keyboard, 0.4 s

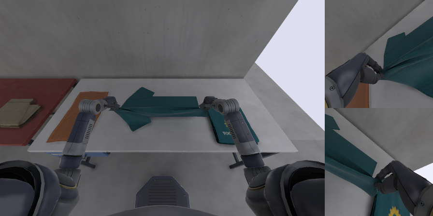R 285 574 453, 0 99 14, 0 -14 99, 1, tips 16 36 124, 21 52 126, 6 52 126, -12 47 122, -27 86 110. L -315 575 453, 0 99 14, 1 14 -99, 1, tips 16 -37 126, 21 -53 127, 7 -52 126, -13 -49 122, -28 -49 109. Base. Head 0 52. Camera 1537, 0 78 62, 100 0 0

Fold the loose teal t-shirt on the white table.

R> r1 x1 L> r2 x1
